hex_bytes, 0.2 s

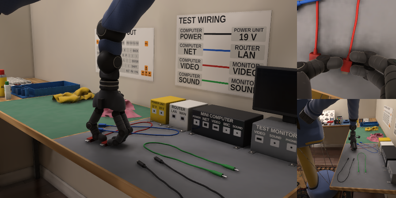R -127 343 952, -3 100 -3, 89 1 -46, 12, tips 0 -18 155, 15 15 156, -15 18 157. Base. Camera 345, 0 20 98, 100 -1 0

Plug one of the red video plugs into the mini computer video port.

8017FF800800800800FFF8008287EC8007DB7F68007D67F7800800800
